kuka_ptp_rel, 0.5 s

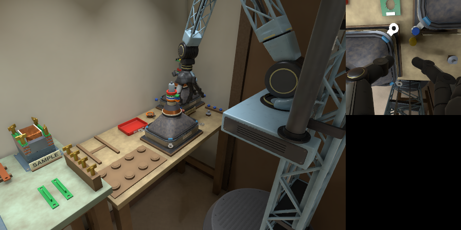R joints -7 28 -8 127 20 27 72, 561 26 128, -1 9 -100, 0 -100 -9, 35, tips 0 -31 176, 30 125 157, 0 28 178, -30 125 157. Torso joints 479. Camera -208 834 646, 64 -60 -48, -69 -73 -1

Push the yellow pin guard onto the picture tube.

PTP_REL {A1 2.07, A2 7.32, A3 0.27, A4 1.13, A5 16.20, A6 -10.20, A7 13.99}
